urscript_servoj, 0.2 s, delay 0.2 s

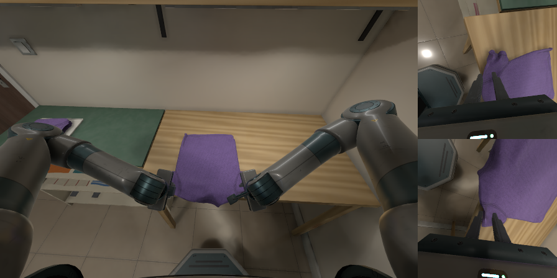R joints 82 31 -127 142 -148 85 22, 414 -148 51, 39 0 -92, 90 21 38, 28. L joints 73 38 -116 143 31 -90 13, 414 164 52, 39 0 -92, 91 -18 38, 28. Torso joints 770. Base. Head 0 48. Camera 134 0 693, 67 0 -74, 0 -100 0
servoj([1.4290, 0.5334, -2.2103, 2.4823, -2.5811, 1.4771, 0.3842]) # right
rq_move(199) # right
servoj([1.2751, 0.6574, -2.0247, 2.4944, 0.5427, -1.5656, 0.2349]) # left
rq_move(200) # left
set_torso([0.770])
set_base([0.000, 0.000, 0.0000])
set_head([0.0017, 0.8369])

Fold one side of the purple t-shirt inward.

servoj([1.5586, 0.5685, -2.1603, 2.4496, -2.2866, 1.2986, 0.1835]) # right
rq_move(193) # right
servoj([1.3463, 0.6879, -1.9148, 2.4657, 0.8435, -1.4916, 0.2575]) # left
rq_move(192) # left
set_head([0.0032, 0.8366])
